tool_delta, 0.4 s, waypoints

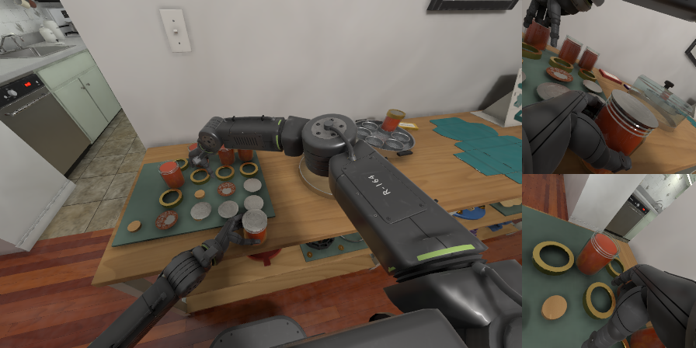R -210 434 451, 1 100 -2, -84 1 54, 61, tips 13 -11 103, 13 89 104, 5 37 62, -8 34 55, -18 33 50. L -19 472 246, 94 29 19, 19 0 -98, 63, tips 13 -1 104, 17 -76 105, 4 -77 105, -11 -77 103, -24 -73 92. Base. Head -11 45. Camera 1281, 0 71 71, 100 0 0

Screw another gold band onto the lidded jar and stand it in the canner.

R488546521498499503501t500500500i500500500m500500499r500500500l500500500 L500500500501500500486t502464495i499520499m500510499r501506501l500500500 B500501500
